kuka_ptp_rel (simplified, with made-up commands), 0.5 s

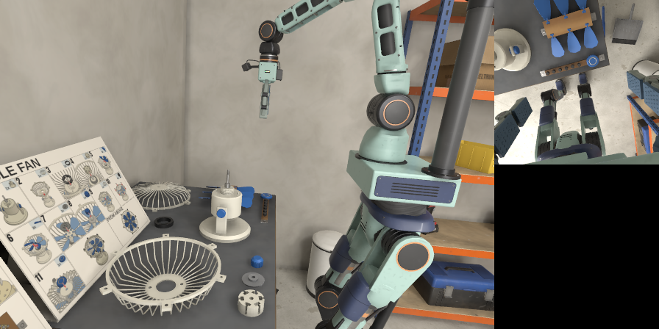R joints -1 8 -25 111 4 62 -26, 405 -153 339, 0 0 -100, 0 -100 0, 138. Torso joints 427. Base. Camera 369 941 449, 7 -96 -26, -99 -10 7

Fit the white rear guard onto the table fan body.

PTP_REL {A1 -4.19, A2 0.26, A3 3.22, A4 2.55, A5 -0.25, A6 -2.97, A7 5.42}
